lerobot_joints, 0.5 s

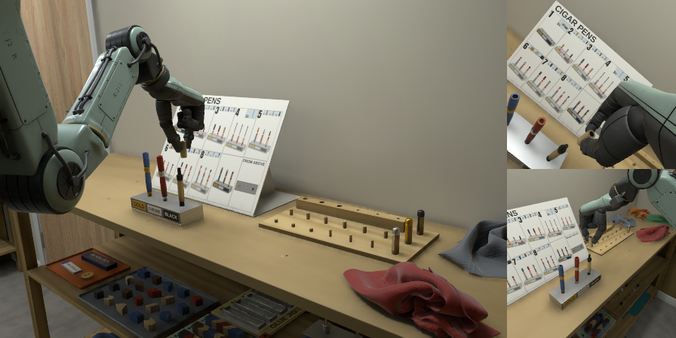R joints -48 8 121 -14 -90 16, 455 363 192, 7 3 -100, 89 45 7, 1, tips 19 42 148, 21 70 150, 9 54 75, -14 52 67. Torso joints 766. Camera 134 -702 414, 41 88 -26, 90 -43 -4
{"j1.pos": -47.5, "j2.pos": 8.4, "j3.pos": 121.2, "j4.pos": -13.8, "j5.pos": -90.5, "j6.pos": 15.8, "grip.pos": 1, "thumb_x.pos": 19.5, "thumb_y.pos": 42.4, "thumb_z.pos": 147.8, "index_x.pos": 21.4, "index_y.pos": 70.2, "index_z.pos": 149.7, "middle_x.pos": 8.5, "middle_y.pos": 54.3, "middle_z.pos": 75.4, "ring_x.pos": -14.2, "ring_y.pos": 51.6, "ring_z.pos": 67.1, "t1.pos": 766.5}

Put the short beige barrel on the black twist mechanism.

{"j1.pos": -49.3, "j2.pos": 8.7, "j3.pos": 120.4, "j4.pos": -14.6, "j5.pos": -91.0, "j6.pos": 17.3, "grip.pos": 0, "thumb_x.pos": 21.3, "thumb_y.pos": 55.2, "thumb_z.pos": 143.9, "index_x.pos": 23.4, "index_y.pos": 57.4, "index_z.pos": 145.6, "middle_x.pos": 8.5, "middle_y.pos": 53.8, "middle_z.pos": 75.6, "ring_x.pos": -14.3, "ring_y.pos": 51.6, "ring_z.pos": 67.1, "t1.pos": 766.4}
